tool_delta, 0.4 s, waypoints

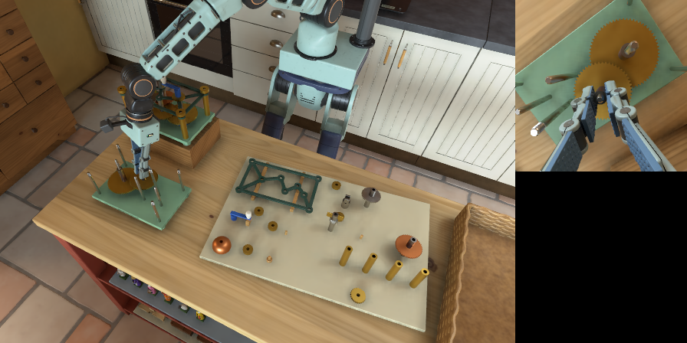R -323 783 645, -18 97 -16, -69 0 72, 14. Base. Camera 1703, 1 77 63, 100 -1 0

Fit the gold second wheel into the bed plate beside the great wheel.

R500500502501499500510 B500500500
